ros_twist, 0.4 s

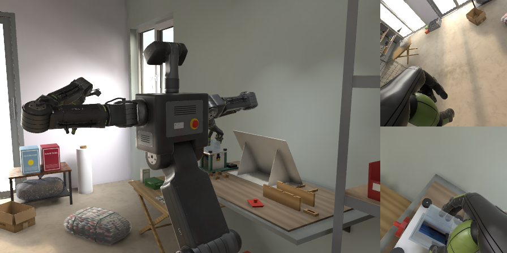R 350 -590 178, 20 0 -98, -12 -99 -3, 52, tips 15 13 125, 24 79 125, 6 79 125, -10 42 56, -22 42 51. L 329 328 353, 0 1 -100, -94 -34 -1, 9, tips 15 -29 124, 15 -64 125, 7 -44 74, -10 -40 66, -22 -39 60. Base. Camera -1078 852 571, 75 -65 -14, -66 -75 0

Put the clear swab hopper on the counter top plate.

right_twist: {linear: {x: 0.002, y: 0.000, z: -0.005}, angular: {x: 0.00, y: 0.00, z: 0.00}}
right_gripper: {position: 0.037}
right_thumb: {thumb_x: 0.000, thumb_y: 0.000, thumb_z: 0.000}
right_index: {index_x: 0.000, index_y: 0.000, index_z: 0.000}
right_middle: {middle_x: 0.000, middle_y: 0.000, middle_z: 0.000}
right_ring: {ring_x: 0.000, ring_y: 0.000, ring_z: 0.000}
right_little: {little_x: 0.000, little_y: 0.000, little_z: 0.000}
left_twist: {linear: {x: 0.000, y: 0.000, z: 0.000}, angular: {x: 0.00, y: 0.00, z: 0.00}}
left_gripper: {position: 0.009}
left_thumb: {thumb_x: 0.000, thumb_y: 0.000, thumb_z: 0.000}
left_index: {index_x: 0.000, index_y: 0.000, index_z: 0.000}
left_middle: {middle_x: 0.000, middle_y: 0.000, middle_z: 0.000}
left_ring: {ring_x: 0.000, ring_y: 0.000, ring_z: 0.000}
left_little: {little_x: 0.000, little_y: 0.000, little_z: 0.000}
cmd_vel: {linear: {x: 0.000, y: 0.000}, angular: {z: 0.000}}
